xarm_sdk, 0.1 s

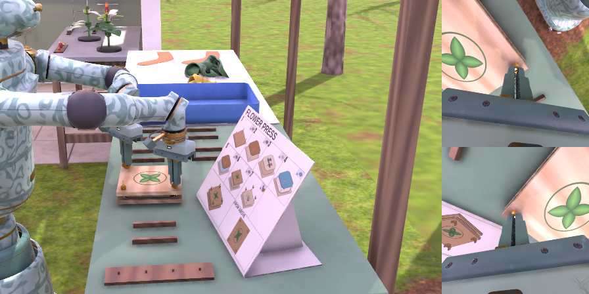R 586 -167 66, 2 0 -100, -79 61 -1, 3. L 444 -21 69, 0 1 -100, -62 78 1, 4. Base. Camera 562 -1607 735, 10 93 -37, 100 -10 2
right.set_servo_cartesian([585.6, -167.0, 66.1, -179.2, 0.3, -127.4])
right.set_gripper_position(22)
left.set_servo_cartesian([443.6, -21.3, 68.6, 179.6, 0.4, -141.6])
left.set_gripper_position(34)
base.move(0.0, 0.0, 0.0)

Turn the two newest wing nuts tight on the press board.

right.set_servo_cartesian([585.6, -167.9, 66.4, -179.2, 0.3, -109.9])
right.set_gripper_position(308)
left.set_servo_cartesian([442.2, -22.3, 67.1, 179.5, 0.4, -124.2])
left.set_gripper_position(308)
